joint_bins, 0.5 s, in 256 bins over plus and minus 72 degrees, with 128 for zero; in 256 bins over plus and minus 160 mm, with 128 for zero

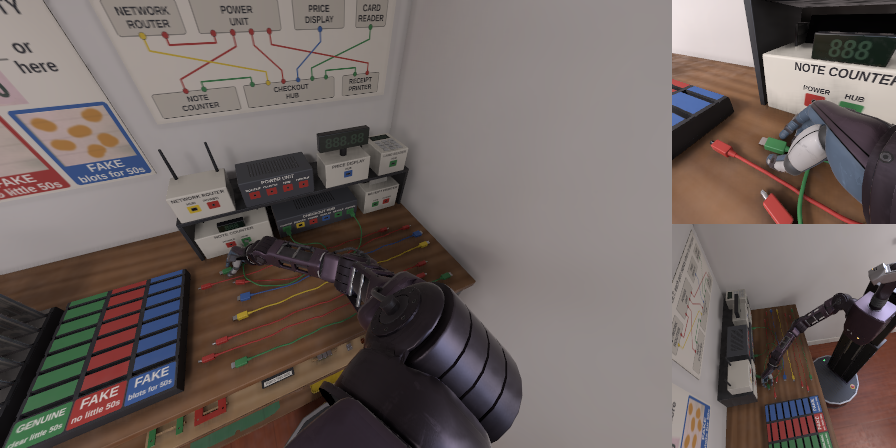R joints 32 32 -37 69 44 -31 53, 622 -177 11, 25 59 -76, 92 -38 1, 16, tips 14 20 104, 13 60 105, 5 37 62, -8 34 56, -17 33 50. Torso joints 699. Base. Head -52 45. Camera 100 -67 623, 44 -56 -71, -79 -61 0

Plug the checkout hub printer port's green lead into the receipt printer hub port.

128 128 128 128 127 127 129 24 128 133 128 129 122 128 128 128 128 128 128 128 128 128 128 128 128 128 128 128 128
